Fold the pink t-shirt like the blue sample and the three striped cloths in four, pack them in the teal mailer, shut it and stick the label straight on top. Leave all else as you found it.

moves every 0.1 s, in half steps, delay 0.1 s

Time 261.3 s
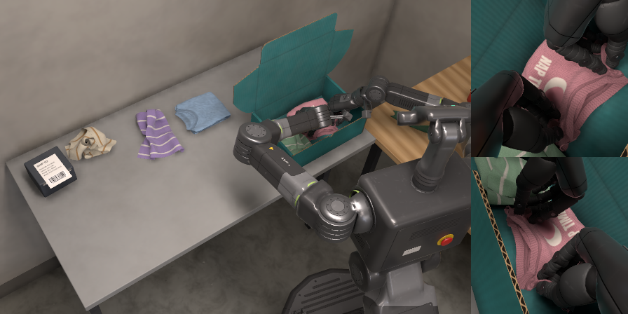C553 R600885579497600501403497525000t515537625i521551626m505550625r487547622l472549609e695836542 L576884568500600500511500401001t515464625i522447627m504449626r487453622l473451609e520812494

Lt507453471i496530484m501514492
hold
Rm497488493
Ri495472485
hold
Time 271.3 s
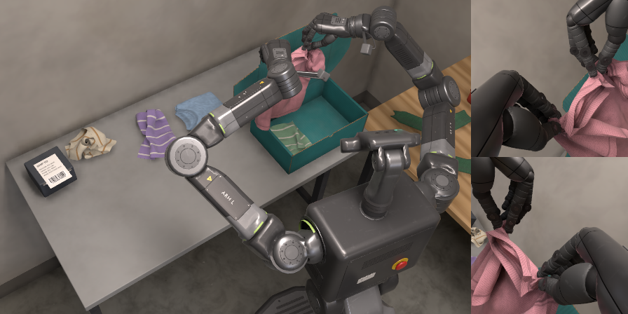C553 R550774551451587512416450521000t514540625i522551626m503549625r487547622l472549609e649798529 L529774533496587549507550413000t515461624i522446627m504449626r487453622l473451609e471764440

B490568518
B489571519
B489569519
B489569519
B490567519
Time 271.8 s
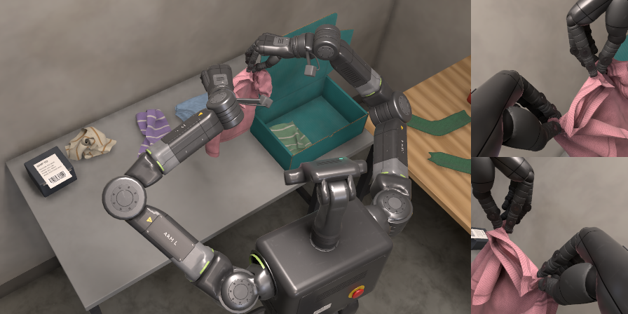C553 R510774527451587509415450515000t514540625i522551626m503548625r487547622l472549609e611798512 L490774507493587549513550414000t515461624i522446627m504449626r487453622l473451609e440764411

R504498500 B490566518
B491562517
B491559516
B492554515
B493549514
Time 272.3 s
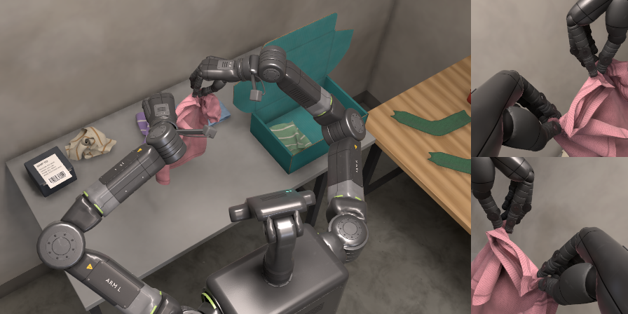C553 R476774503451587506414450509000t514540625i522551626m503548625r487547622l472549609e578798495 L457774482490587549518550415000t515461624i522446627m504449626r487453622l473451609e413764383

B494543512
B494538510
B495531508
B497524506
B498517505
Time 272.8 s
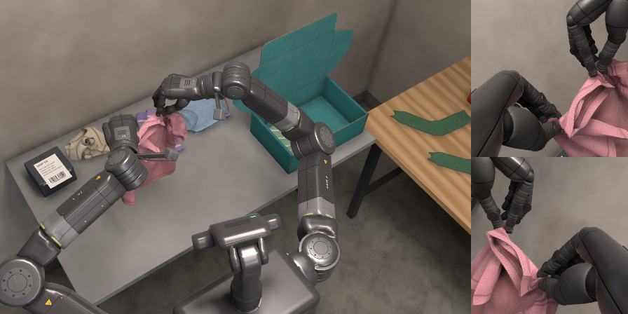C553 R457774487450587504413450506000t514540625i522551626m503548625r487547622l472549609e559798484 L438774466488587548521550416000t515461624i522446627m504449626r487453622l473451609e399764366

B499509503
hold
hold
hold
hold
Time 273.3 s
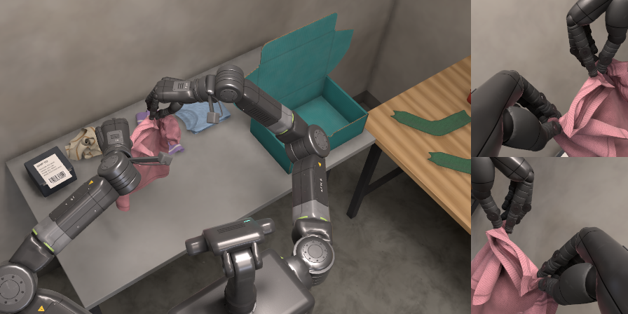C553 R456774487450587503414450506000t514540625i522551626m503548625r487547622l472549609e557798483 L438774466488587548521550416000t515461624i522446627m504449626r487453622l473451609e397764364

hold
L498498495
hold
hold
hold
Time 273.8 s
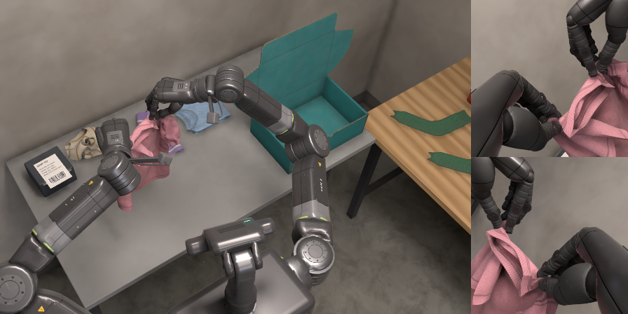C553 R456774487450587504414450506000t514540625i522551626m503548625r487547622l472549609e557798483 L438774465488587548522550416000t515461624i522446627m504449626r487453622l473451609e397764364

hold
hold
hold
hold
hold
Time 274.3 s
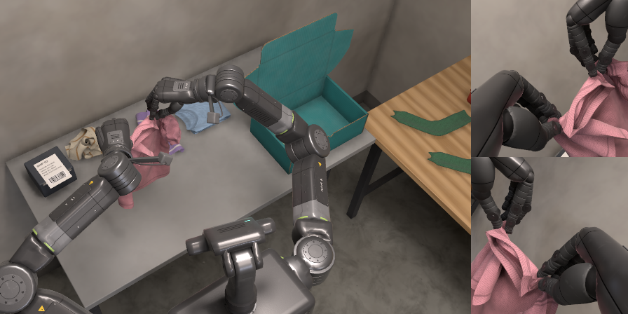C553 R456774487450587504414450506000t514540625i522551626m503548625r487547622l472549609e557798483 L438774465488587548522550416000t515461624i522446627m504449626r487453622l473451609e397764364

hold
hold
hold
hold
hold
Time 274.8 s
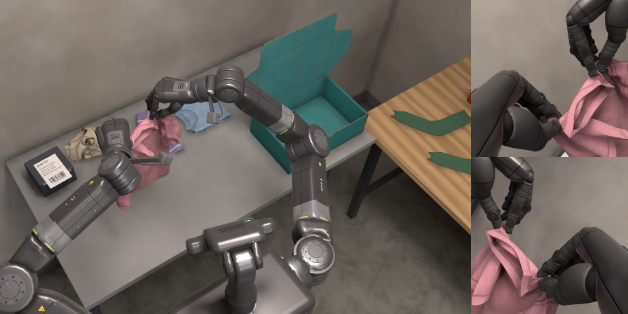C553 R456774487450587504414450506000t514540625i522551626m503548625r487547622l472549609e557798483 L438774465488587548522550416000t515461624i522446627m504449626r487453622l473451609e397764364

hold
hold
hold
hold
hold
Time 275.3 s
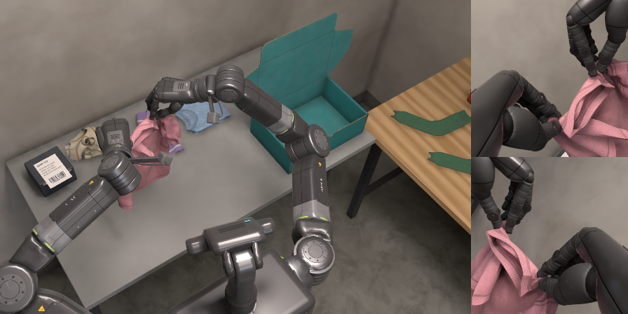C553 R456774487450587504414450506000t514540625i522551626m503548625r487547622l472549609e557798483 L438774465488587548522550416000t515461624i522446627m504449626r487453622l473451609e397764364

hold
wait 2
R502498490500502500500 L501498492500502500500
R506498481501504498500 L502498486498506499500
R510498465501510498500 L501498470498512499500
R511500451500514496500 L502500458496516498500
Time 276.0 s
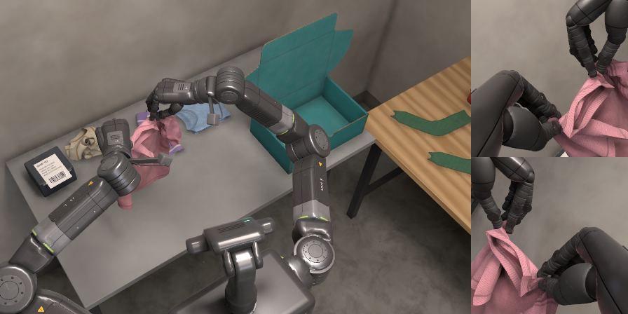C553 R457775484451587505413451508000t514540625i522551626m503548625r487547622l472549609e558797483 L438774463490587548518549415000t515461624i522446627m504449626r487453622l473451609e396765362

R516504435499518493500 L503504445494520500500
R518508423497520490500 L503510439492524499500
R522514420498520488500 L507514436490524498500
R523518423498520488500 L510520437487522499500
R525524428497516486500 L516522440487518499500
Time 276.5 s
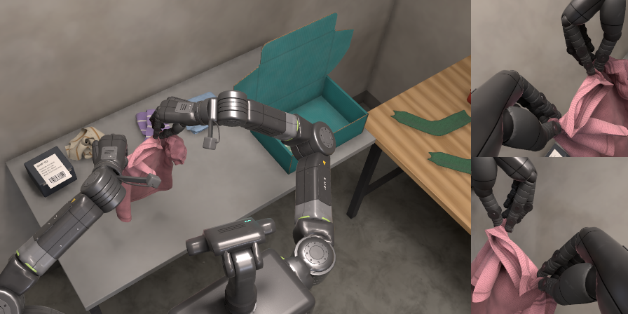C553 R461777469458590511413457522000t514540625i522551626m503548625r487547622l472549609e559792482 L439777451498590544504544410000t515461624i522446627m504449626r487453622l473451609e390771351

R527526433496512488500 L518526445487514499500e492508467
R531528439495508485500 L525528450485510500500
R533532445495504485500 L530532452485506500500
R536538448496500483500e507490499 L537540452483502500500
R536550448494500483500e509494499 L537550450480500501500
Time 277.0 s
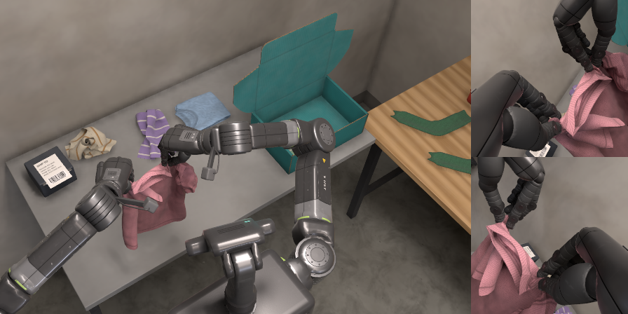C553 R468786452470595510410469530000t515540625i522551626m503549625r487546622l472549609e559788481 L445786436502595532496532405000t516461624i522446627m504449626r487453622l473451609e389772346

R534560453493500480500 L536560454480500501500
R527566461494500483500 L531566461480500501500
R517570474494500483500 L521570474482500501500
R507572488495500485500 L511572489485500500500
R502576496495500485500 L503576499485500500500e492518514
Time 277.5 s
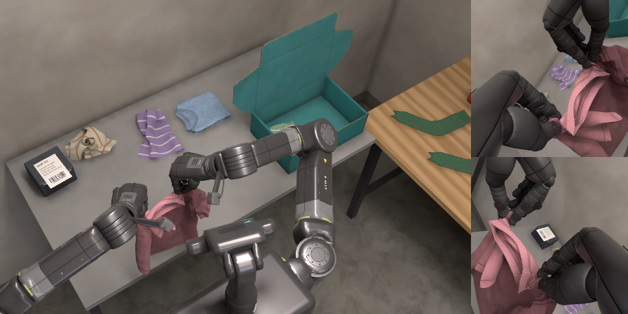C553 R474802444484599506407483532000t515541624i522552626m503549625r487546622l472549609e559791482 L452802428501599517496517402000t516461624i521446627m504449626r487453622l473451609e388773347

R498578499496500488500 L499578502487500501500e494518515
R497578501496500490500 L499580502488500502500
R497578501497500492500 L501580503491502501500
R496576505499500493500 L498576506492502499500
R494574509499500493500 L494574509492500499500
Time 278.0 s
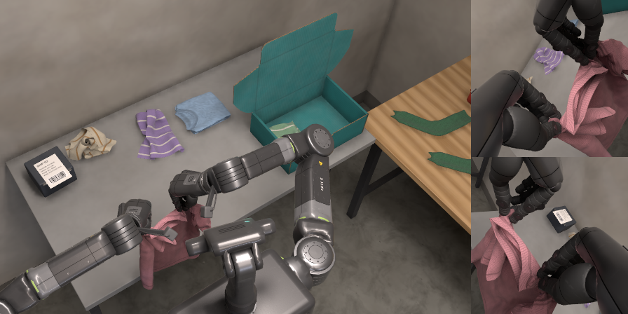C553 R474822444493600502406492532000t515541624i522552626m503549625r487546622l472549609e559801483 L451822428501600508495508400000t516461624i521446627m504449626r487453622l473451609e386780352

R488572519499500493500 L486572518493498501500
R480570527499500493500 L480572527493500501500e497530523
R474568537498500495500 L474568537493500501500
R471566540498500495500 L471564540
R470564542500500496500 L470562542496500500500
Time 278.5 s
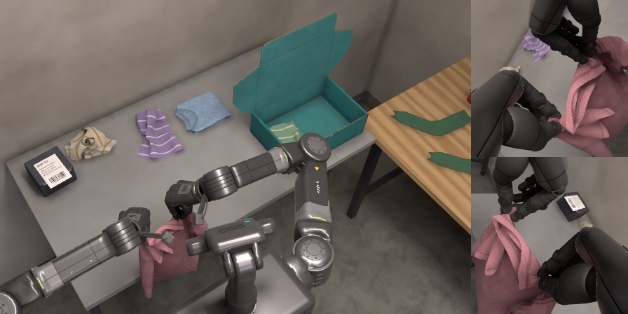C553 R469840452499600500405499532000t514541624i522552626m503549625r487546622l472549609e559811482 L446840435500600501496501400000t516461624i521446627m504449626r487453622l473451609e386788357

R467560543500500496500e492524499 L470560542496500500500
R467556543500500496500 L467558543496500500500
R467552545500500496500 L467554545496500500500
R466550547500500496500 L466550547496500500500e504522523
R464550550 L465548548e509516530
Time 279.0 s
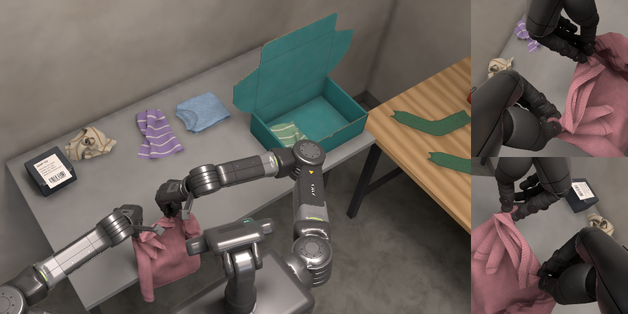C553 R461854463503600499405503532000t514541624i522552626m503549625r487546622l472549609e556817482 L438854447500600497495497400000t516461624i521446627m504449626r487453622l473451609e386796363

R464546552499500497500 L462546551497500501500e511520532
R462544551 L461544553497500501500
R461540553499502497500 L461540553
R460538555 L460536555
R460532555501500498500 L458532554499500502500
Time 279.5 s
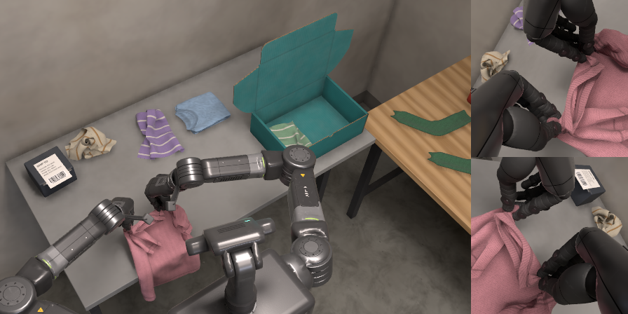C553 R453864475506600498405506532000t514541624i522552626m503549625r487546622l472549609e550822481 L430864459500600495495495400000t516461624i521446627m504449626r487453622l473451609e388802371

R459532557 L458530556497500501500
R457530558 L459530559
R457528558 L456528560e523520540
R457526558 L457528558e525520540
R459526559 L457526558e529522546
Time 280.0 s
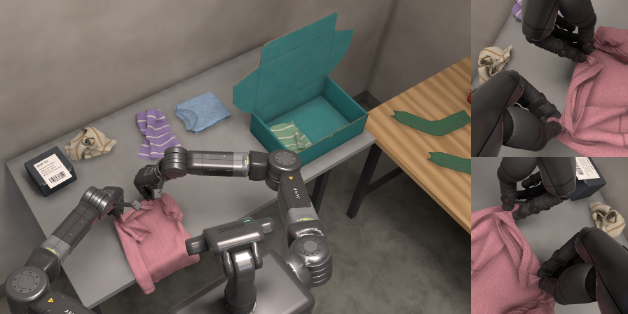C553 R441873491507600498405507531000t514541624i522552626m503549625r487546622l472549609e539824479 L418873475500600493495493400000t516461624i521446627m504449626r487453622l473451609e394807380

R459526559 L458528556
R457524558 L457524558
R457522558 L458524556
R459522557 L460522555
R464518550 L463518548504500502500
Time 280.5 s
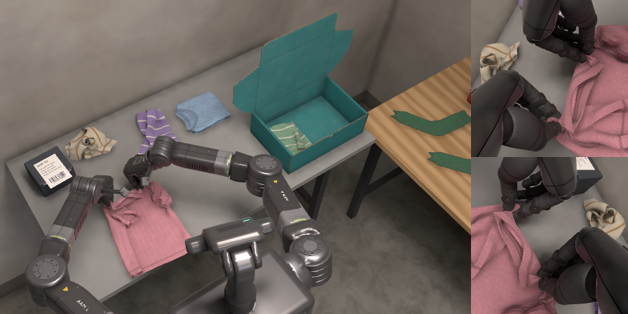C553 R432879504507600497405507531000t514541624i522552626m503549625r487546622l472549609e524826474 L409879488500600493495493400000t516461624i521446627m504449626r487453622l473451609e403815392

R472512538503500503500 L472514538
R481506525 L481508525
R489504515 L489504515
L496500505502498501500
R500498500502502501500
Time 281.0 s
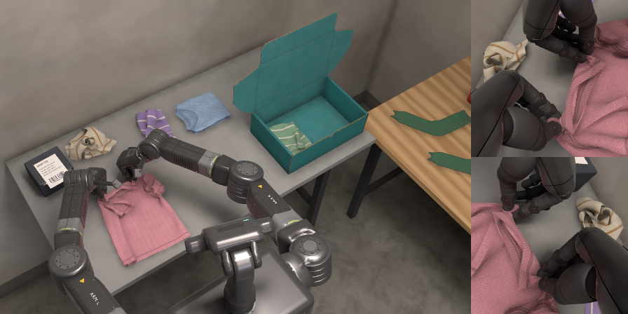C553 R426883512505600498405506531000t514541624i522552626m503549625r487546622l472549609e515826470 L403882496500600495495495400000t516461624i521446627m504449626r487453622l473451609e411819399

hold
hold
hold
L501498498
R503496499
hold
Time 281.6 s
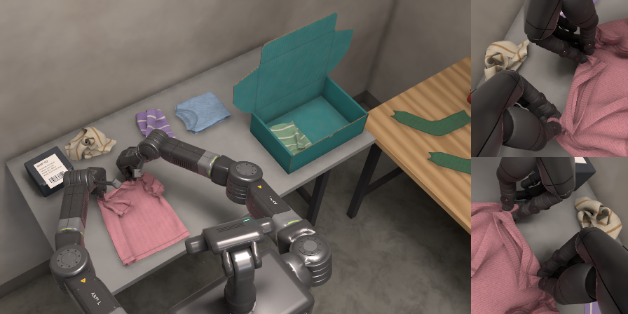C553 R426883512505600499405505532000t514541624i522552626m503549625r487546622l472549609e515826470 L403882496500600495496495400000t516461624i521446627m504449626r487453622l473451609e411819399

R502496501
hold
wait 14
Lt506456473
Rt506540476i496475487m502491494r500503500l500502500 Lt505461479i497525488m501510494r500498500l499497501
R503498499t503518491i498495497m501503498r499512501l499509501 L502500496t502482492i499509495m500499498r499489501l498492501
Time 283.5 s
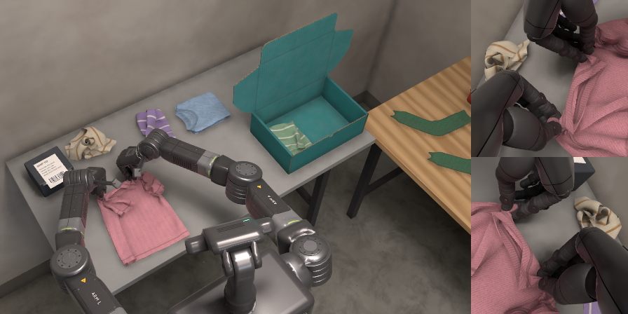C553 R426882513505600499405505532000t514541624i522552626m503549625r487547622l472549609e515826470 L403882496500600495496495400000t516461624i522446627m504449626r487453622l473451609e411819399

R503500499499500497500t501492499i499510499m501513500r500515500l499518501 L501502498497502501500t500506500i499490500m499487500r500485500l499482501
R501502498t501484500i499514499m501514500r500515500 L501504498496502500500t499514500i499488498m499486499r500485500l500480500
R499502497499500497500t500480501i499515498m501516500r501508499l501508499 L502502501496500500500t499517501i499487498m500486500r501492499l501488499
R501504498500500496500t500488501i500509500m500508500r501507500l501506499 L503502499t499514500i500491498m500492500r500493500l501495499
R501502498t500497500i500502500 L501500498498500499500t500504500i500497500m500498500
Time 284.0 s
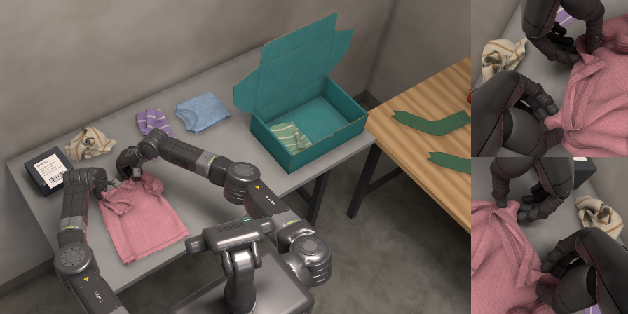C553 R426884513507600498406508532029t515525624i521569625m504569625r487565622l472567609e513825469 L403884497500600492496492400030t515476624i521431625m504431625r487435622l472430609e414819401

Rr500503500 L501500498498500499500t500499500i500501501m500501500r500497500
Rt500501500 Lt500492500i500500501m500501500r500501500l500502500
Lt501484497i500504499m500502499
L502496496t502478494i500508498m500505499r500503500l500503500
Lt501486496i500506498m500504499
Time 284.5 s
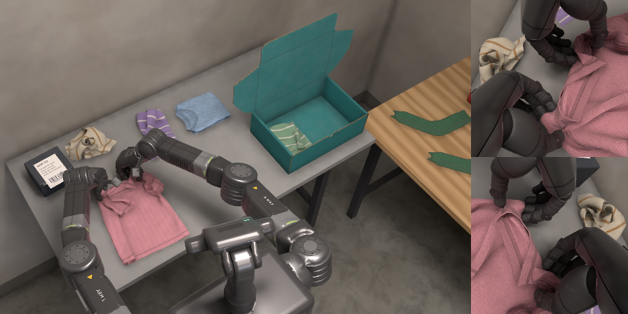C553 R426884513508600498406508532028t515525624i521568625m504568625r487568622l472571609e512825468 L403884497500600491496491400013t516462622i521434624m504434624r487434622l472432609e415820402

Lt500498500i500501500m500502500r500502500l500502500
Lt499506503i500498501r500503500l500503500 B502500500
Lt499507503i500498501 B511500500
R501498498498500499500 Lm500500501r500502500l501502500 B522501500
R497502503 Lt500503501r500502500l501502500 B528501500
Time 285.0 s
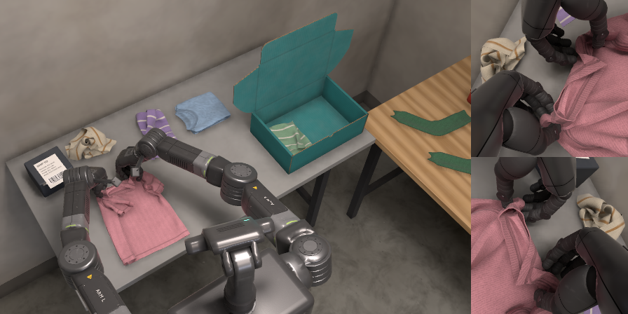C553 R424883516508600498406508532028t515525624i521568625m504568625r487568622l472571609e508825471 L401883499500600492496492400014t515464623i521434625m504435625r487438622l472436609e413820405

B525501500
Lt500502500m500501500l500501500 B513501500
hold
Lt500509501i500498501m500497500r500492500l500493500
Lm500496500
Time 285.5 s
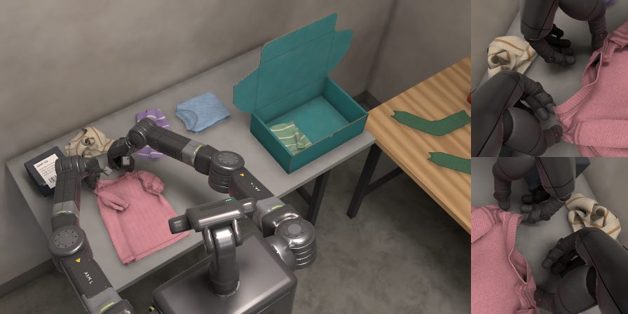C553 R418884522509600497406509532028t515525624i521568625m504568625r487568622l472571609e505825477 L396884506500600491496491400016t515466624i521434625m504436625r487439622l473437609e407819410

Ll500494500
hold
hold
hold
hold
